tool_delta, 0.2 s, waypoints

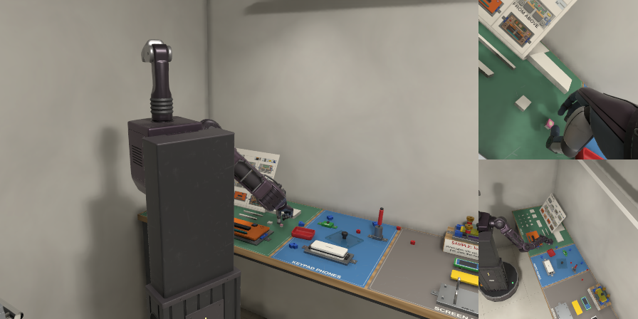R 200 739 1599, 3 100 4, 55 -5 83, 11, tips 14 23 90, 14 56 91, 6 37 62, -8 34 55, -18 32 50. Base. Camera 754, 0 27 96, 100 -1 0

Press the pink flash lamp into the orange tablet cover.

R500500500500500500499t500500500i500500500m500500499r500500499l500500500 B500500500
